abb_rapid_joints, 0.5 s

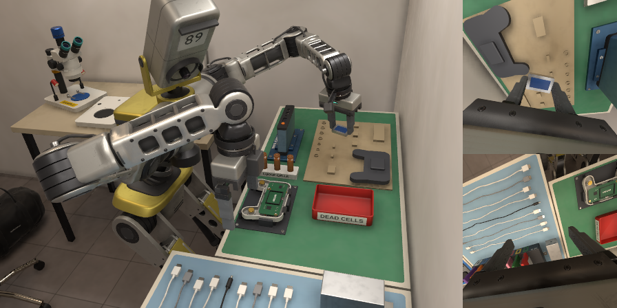R joints 158 60 -131 105 -56 103 -143, 354 -317 247, 0 0 -100, 0 100 0, 110. L joints 109 48 -99 105 -86 98 -56, 444 241 111, 7 18 -98, -93 36 0, 49. Torso joints 280. Base. Camera 607 -848 738, -37 75 -54, 92 39 -9
T_ROB_R: MoveAbsJ [158.1,59.9,-130.9,105.0,-56.1,103.3,-142.7], vmax, fine, tool0;
T_ROB_R: g_MoveTo 110.0;
T_ROB_L: MoveAbsJ [109.2,48.2,-98.9,105.1,-85.6,98.4,-56.0], vmax, fine, tool0;
T_ROB_L: g_MoveTo 49.1;
Set_torso [279.5];
Set_base [0.0,0.0,0.0];

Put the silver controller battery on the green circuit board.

T_ROB_R: MoveAbsJ [158.1,60.0,-131.0,105.0,-56.1,103.3,-142.7], vmax, fine, tool0;
T_ROB_L: MoveAbsJ [108.0,33.4,-92.7,112.4,-78.4,93.9,-62.4], vmax, fine, tool0;
T_ROB_L: g_MoveTo 45.8;
